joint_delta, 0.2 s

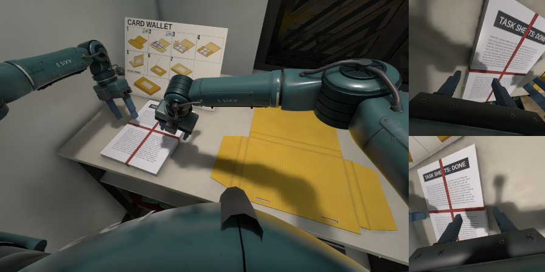R joints 89 -7 -104 75 -102 59 97, 473 165 60, 26 26 -93, -14 -94 -30, 69. L joints 82 47 -93 56 -72 91 -3, 523 356 59, -23 -27 -94, -16 -94 31, 70. Torso joints 361. Base. Head 9 49. Camera 106 12 486, 64 10 -76, 15 -99 0

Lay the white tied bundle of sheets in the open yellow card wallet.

R479482491468492488491499 L483491499492499482498499 B500500500
